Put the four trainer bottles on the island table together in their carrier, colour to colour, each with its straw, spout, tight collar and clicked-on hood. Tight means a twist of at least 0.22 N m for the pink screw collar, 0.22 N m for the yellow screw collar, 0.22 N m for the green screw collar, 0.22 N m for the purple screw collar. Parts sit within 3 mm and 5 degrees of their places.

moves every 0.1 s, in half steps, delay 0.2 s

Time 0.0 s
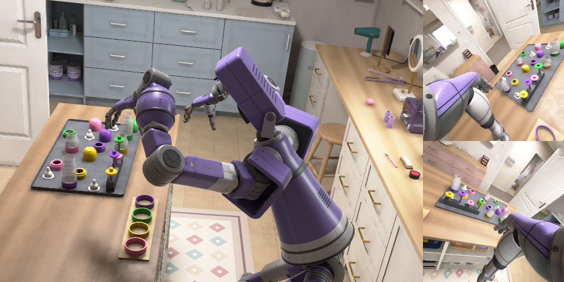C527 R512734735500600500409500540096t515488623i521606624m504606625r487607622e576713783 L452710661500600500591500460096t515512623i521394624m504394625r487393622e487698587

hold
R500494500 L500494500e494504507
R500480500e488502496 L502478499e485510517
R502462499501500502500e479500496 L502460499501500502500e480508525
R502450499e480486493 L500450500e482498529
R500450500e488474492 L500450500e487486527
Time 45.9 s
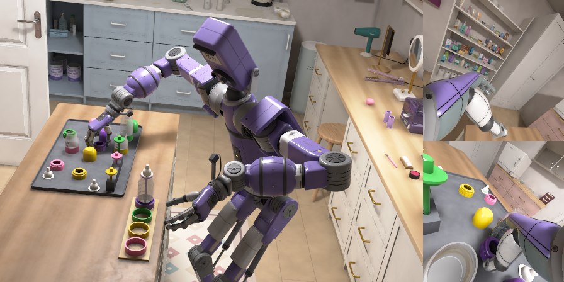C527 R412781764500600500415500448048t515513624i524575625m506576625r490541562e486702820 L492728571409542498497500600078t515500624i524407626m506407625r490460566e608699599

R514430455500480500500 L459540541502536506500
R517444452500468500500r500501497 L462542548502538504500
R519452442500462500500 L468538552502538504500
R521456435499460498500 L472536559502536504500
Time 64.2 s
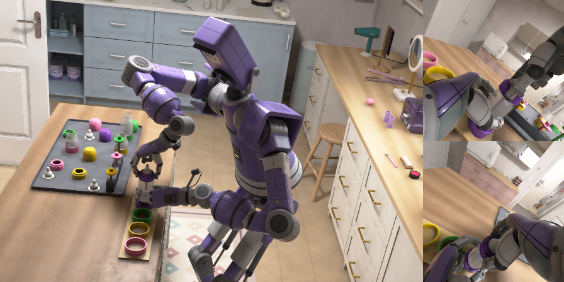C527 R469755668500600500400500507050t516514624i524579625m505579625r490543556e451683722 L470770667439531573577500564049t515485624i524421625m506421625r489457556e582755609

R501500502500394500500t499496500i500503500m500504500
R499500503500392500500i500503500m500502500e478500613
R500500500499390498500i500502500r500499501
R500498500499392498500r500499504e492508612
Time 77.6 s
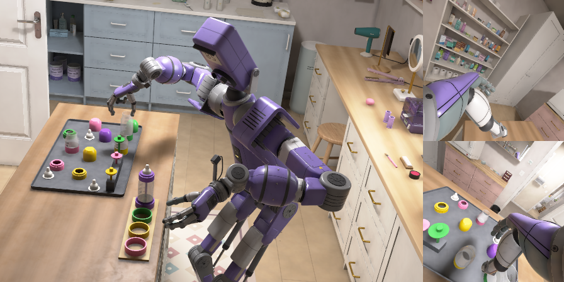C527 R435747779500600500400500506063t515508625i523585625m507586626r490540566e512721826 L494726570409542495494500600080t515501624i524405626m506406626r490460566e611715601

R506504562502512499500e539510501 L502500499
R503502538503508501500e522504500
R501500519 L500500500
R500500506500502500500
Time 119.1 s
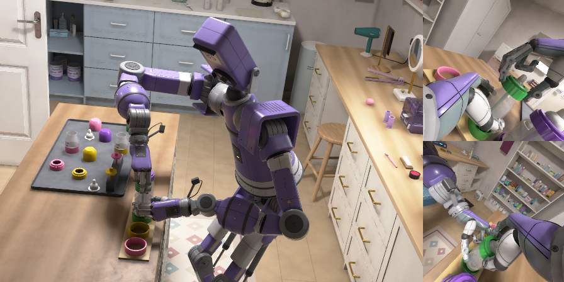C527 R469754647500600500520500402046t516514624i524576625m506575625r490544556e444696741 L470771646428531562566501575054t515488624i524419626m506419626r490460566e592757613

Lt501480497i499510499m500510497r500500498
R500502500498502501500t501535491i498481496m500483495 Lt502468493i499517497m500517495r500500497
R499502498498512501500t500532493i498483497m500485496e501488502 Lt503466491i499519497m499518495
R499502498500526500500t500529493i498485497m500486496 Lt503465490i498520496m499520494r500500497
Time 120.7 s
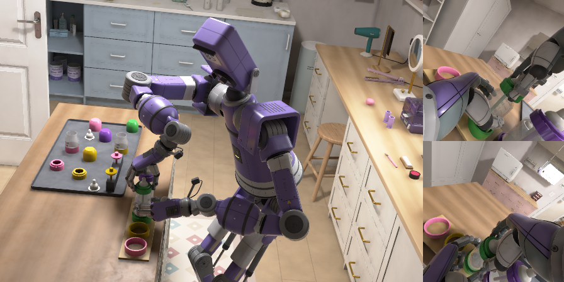C527 R468755647501600500400501502047t514513624i524575625m506575625r490544556e455693710 L470771646428531562566501575049t515484624i523421625m507421625r490458556e592757613

hold
hold
R500502500500496500500t504521497i499490498m500491498
R502500499500494500500t502510499i499495499m500496499
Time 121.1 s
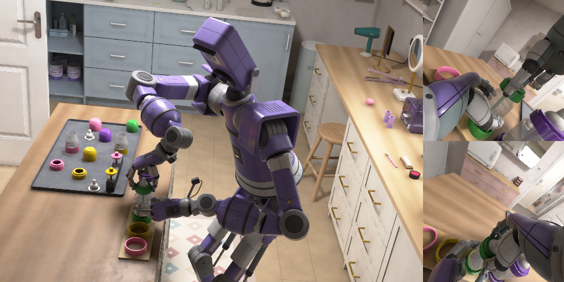C527 R468755647500600500401500515047t514513624i524575625m506575625r490544556e457691707 L470771646428531562566500575049t515484624i523421625m507421625r490458556e592757613

R500500500500492500500t499500500i500501500m500501500
R500500500500484500500t499499500
R500498500500452500500t499498500i500501500m500502500e483482533
R500498500500418500500t499498500i500502500m500502500
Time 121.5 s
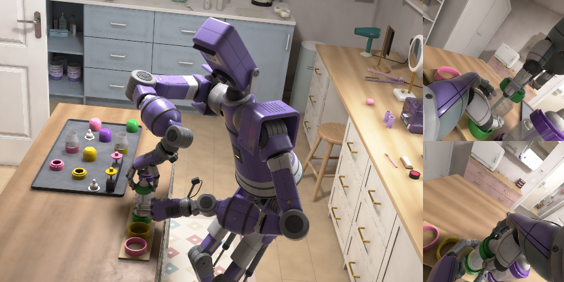C527 R468755647500600500400500507050t515511624i524577625m506577625r490544556e456691708 L470771646428531562566500575049t515485624i523421625m507421625r490458556e592757613

R500496500500402500500t499496500i500504500m500504500
R501498502500398500500t500497500i500506500m500505500r500498504e464492586
R500498500500398500500t501500500i500504500r500497506
R500498500499398498500t501502500r500497507
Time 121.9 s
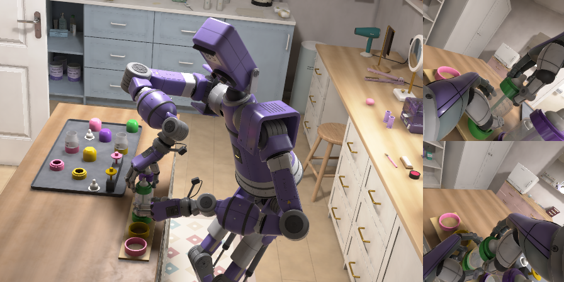C527 R469754647499600500423500436059t514508624i524582626m506581625r490542558e450688723 L470771646428531562566501575049t515485624i523421625m507421625r490458556e592757613

R499500503501398497500r500499505e478512578
R498500501499400498500t500502500r500500504e490494558
R497498499499410498500
R498496496497424499500 Lt502465490i499519497m499519495r500499499
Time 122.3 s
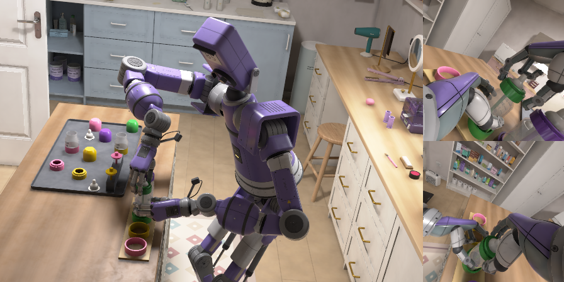C527 R469755647500600501480501402058t515510624i524582625m506583625r490540564e445688738 L470771646428531562566501575049t515485624i523421625m507421625r490458556e592757613

R499498498497426499500
R497500499499424498500e490566498
R497500499500422500500
R500502500500414500500
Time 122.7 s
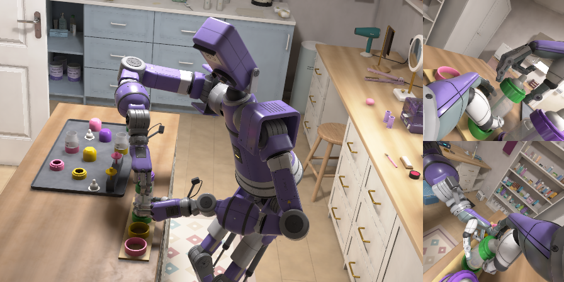C527 R468754647500600500537500407057t515510624i524582625m506583625r490541566e444695740 L470771646428531562566500575049t515485624i524421625m506421625r490457555e592757613

R502500499500404500500
R500500500500400500500
R499500498500396500500e529514408
R501502497501398502500
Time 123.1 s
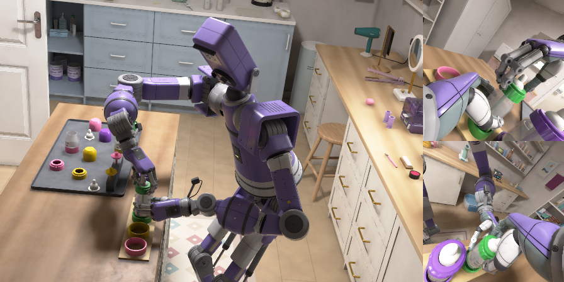C527 R468754647500600500587500451057t515510624i524583625m506583625r490541566e446707729 L470771646428531562566500575049t515485624i524421625m506421625r490457555e592757613

R502500499501398502500
R500500500503428501500
R500500500
R498500501502494504500
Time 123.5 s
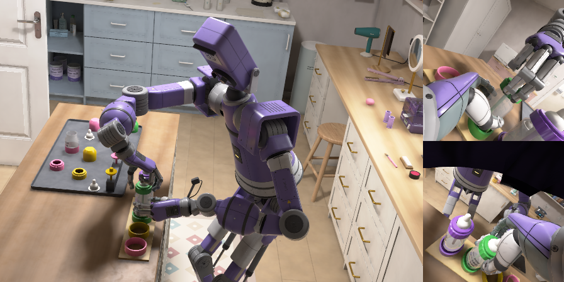C527 R469754647502600500599498517057t515510624i524583625m506583625r490541566e454707710 L470771646428531562566500575049t515485624i524421625m506421625r490457555e592757613

hold
Rt500501500i500499500m500499500
Rt500505500i500495500m500495500
R500502500500504500500
R500502500500506500500t500505500i500495500m500495500
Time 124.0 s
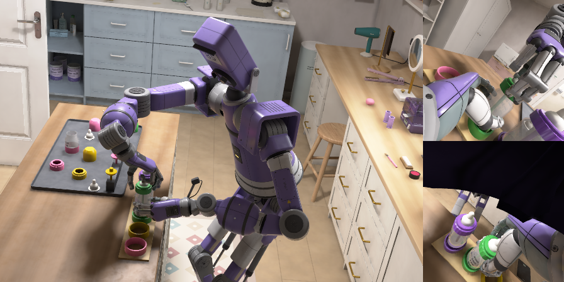C527 R468754647500600500598500520057t515511624i524582625m506582625r490541566e454707709 L470771646428531562566500575049t515485624i524421625m506421625r490457555e592757613

R500500500500508500500t500500499i500499500m500499500
R497500499501536502500t501508499i500496499m500497499r500500499e481494534
R497502499501574502500t501516498i499493499m500493498r500500497
R498502501498596501500t502521497i499490499m500490498e458496591
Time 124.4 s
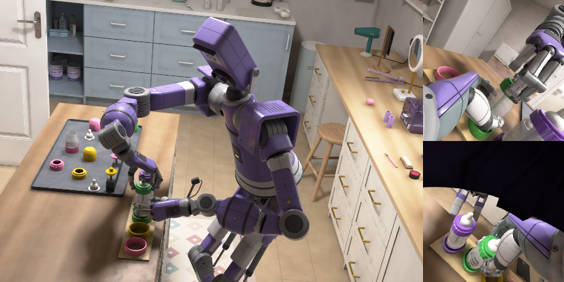C527 R469754647500600500600500507050t515514624i524579625m506579625r490541566e452707713 L470771646428531563566500575049t515485624i524421626m506421626r490457555e592757613

R499500503497602499500t502519497r500500497
R498500501499604498500t502520497i499488499m499489498r500500497e472480594
R500500500499602498500
R500500500497594499500r500500497e491446558
